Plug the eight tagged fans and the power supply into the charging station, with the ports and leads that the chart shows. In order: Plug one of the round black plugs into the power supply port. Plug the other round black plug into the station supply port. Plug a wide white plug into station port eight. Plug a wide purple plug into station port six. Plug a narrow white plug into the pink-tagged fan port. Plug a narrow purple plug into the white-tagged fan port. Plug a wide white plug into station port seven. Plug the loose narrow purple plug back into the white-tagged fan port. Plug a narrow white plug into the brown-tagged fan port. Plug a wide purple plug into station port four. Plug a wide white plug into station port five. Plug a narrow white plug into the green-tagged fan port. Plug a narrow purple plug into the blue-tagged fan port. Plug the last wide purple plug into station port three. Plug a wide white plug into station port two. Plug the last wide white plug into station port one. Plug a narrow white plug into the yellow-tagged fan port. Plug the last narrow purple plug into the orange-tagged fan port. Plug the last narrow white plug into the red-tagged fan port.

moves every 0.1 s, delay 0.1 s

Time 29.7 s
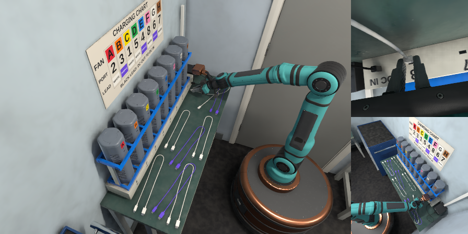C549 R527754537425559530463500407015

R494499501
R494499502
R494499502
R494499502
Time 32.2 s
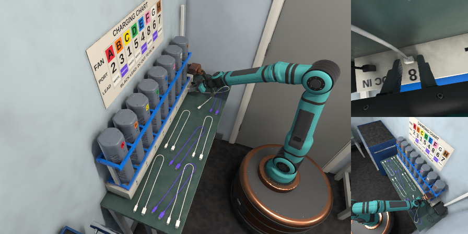C549 R522754539425559530463500407034

hold
R503496498
R509491495500499500500
R518484489500495500500
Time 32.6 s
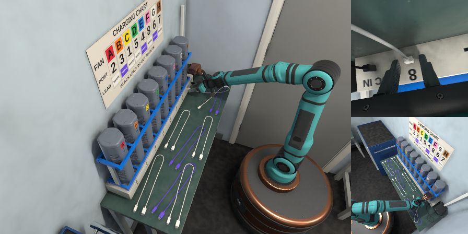C549 R522753538425559529463500407034

R527477482500489500500
R531475474500481500500
R533477468500475500500
R533483464500471500500
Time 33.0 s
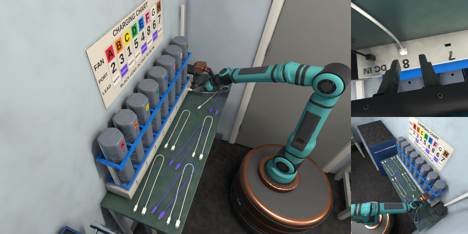C549 R531746532421559518478500402034

R534488463500469500500
R536491462499468500500
R538494461499468500500
R541496461499468499500
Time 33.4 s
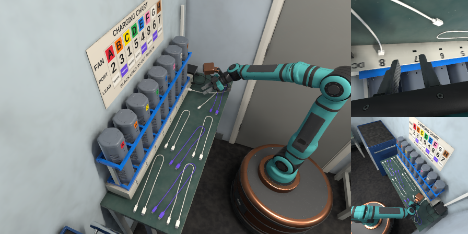C549 R543742519420559489515501401034

R543499461499468500500
R543503462499468499500
R541509463499468500500
R536515467499472499500
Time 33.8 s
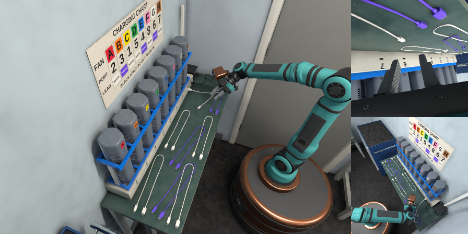C549 R560742504432559457554501416034

R527523471499477500500
R517525478499483499500
R507524485
R502516492500495499500
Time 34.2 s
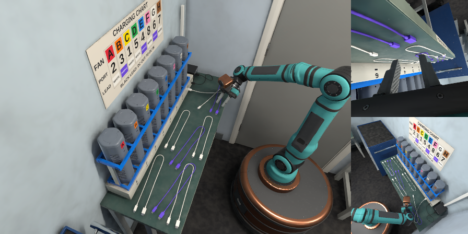C549 R567751495444559442572500430034

R500508496
R500502499500499500500
hold
hold
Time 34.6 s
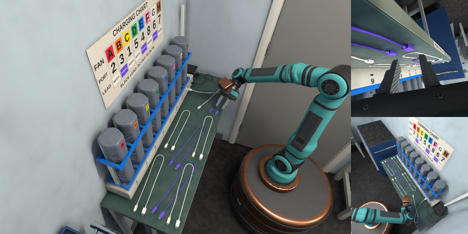C549 R567753495445559441573500432034

hold
R497505496
R493511493500499500500
R491515491
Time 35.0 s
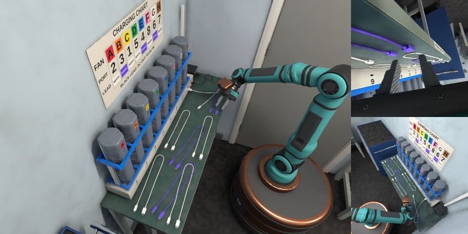C549 R566754494445559441573500432034

R492514492
R495510493
R497507495
hold
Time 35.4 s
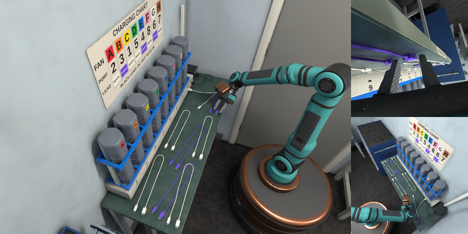C549 R563759492446559441574500432034

R500501498
hold
R500499499500500500497
hold
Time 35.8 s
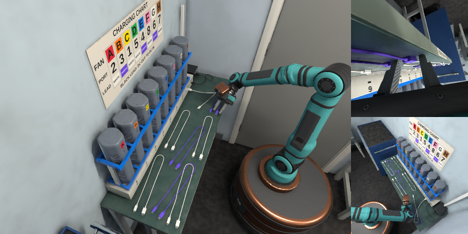C549 R563760491445559441574500432034

R500499499500500500469
hold
hold
hold
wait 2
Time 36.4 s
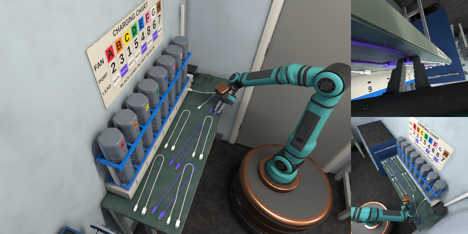C549 R563760491446559441574500432015

hold
hold
R501500500
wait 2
R500492499500501500500
R499484496500502500500
R492477484500508500500
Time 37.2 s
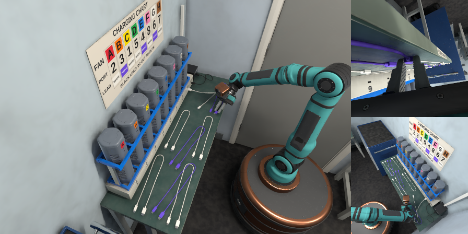C549 R563760491445559440574500432015

R484475469500515500500
R474477454500523501500
R469481447501527501500
R465486449501528501500
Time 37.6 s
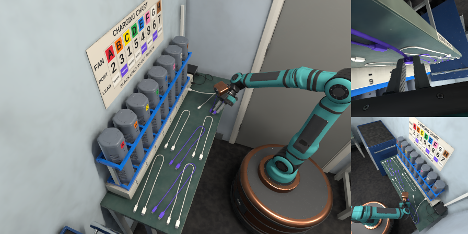C549 R556751480435559452559499419015

R463489456500527501500
R460493463500526501500
R456495469500526501500
R455499480500527501500
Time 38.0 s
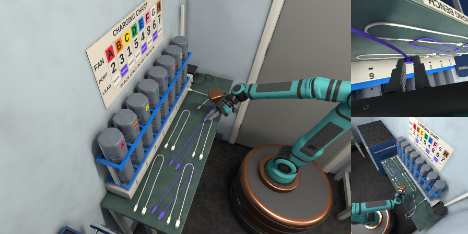C549 R545748467425560472534499406015

R455501494501529501500
R460504515501530501500
R466507534501531501500
R474507543500527501500
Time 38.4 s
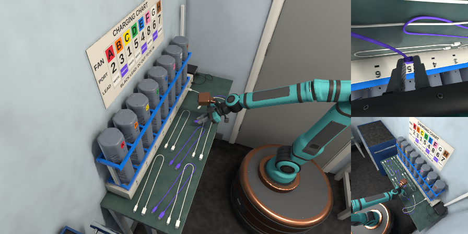C549 R529749464420560500500500400015

R481506540500521501500
R487504532501516500500
R490503524501511500500
R492502517501507500500
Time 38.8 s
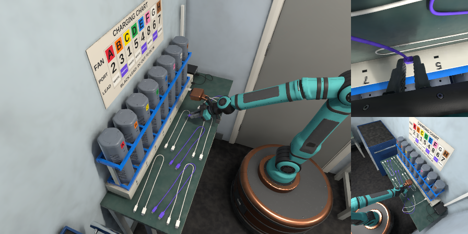C549 R521751477422559521473499404015

R494501511500505500500
R496500507
R496500505500502499500
R496500505500502499500
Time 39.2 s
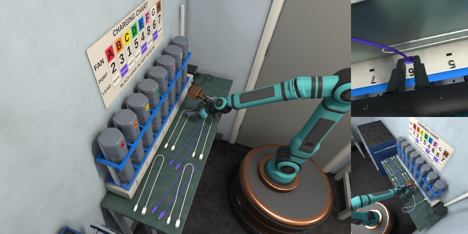C549 R518752482423558527466499406015

R495500505
R493499506500502499500
R490499507501502499500
R485500508
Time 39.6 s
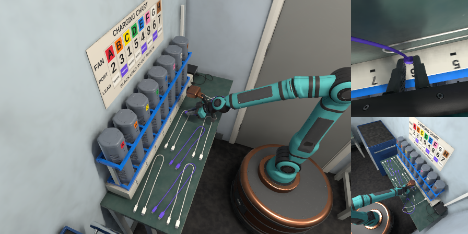C549 R516753484424558528465499406015

R482501508500502499500
R482501507
R486499505
R492498502
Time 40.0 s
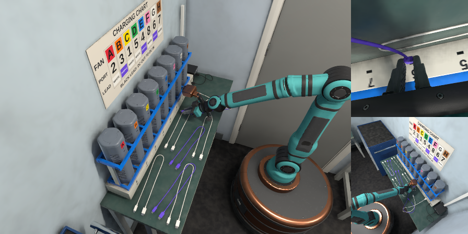C549 R510754487424558529464499407015

hold
hold
hold
hold
